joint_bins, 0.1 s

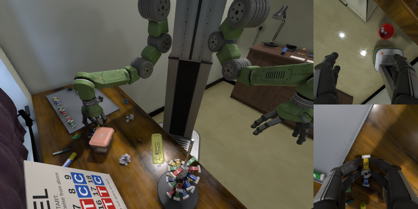R joints 30 -16 53 64 140 122 15, 433 -391 16, 5 1 -100, -6 100 0, 13, tips 18 -14 147, 18 15 147, -18 20 147, -18 -19 147. L joints 35 -35 83 71 105 165 160, 358 389 156, 0 0 -100, 0 -100 0, 126, tips 18 74 147, 18 -74 147, -18 -74 147, -18 74 147. Torso joints 693. Base. Camera 840 27 579, -76 -19 -63, -27 96 3

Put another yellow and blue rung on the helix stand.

128 128 128 128 128 128 128 17 128 127 128 128 128 128 128 128 128 128 128 128 128 128 128 128 128 128 128 255 128 128 128 128 128 128 128 128 128 128 128 128 128 128 128 128
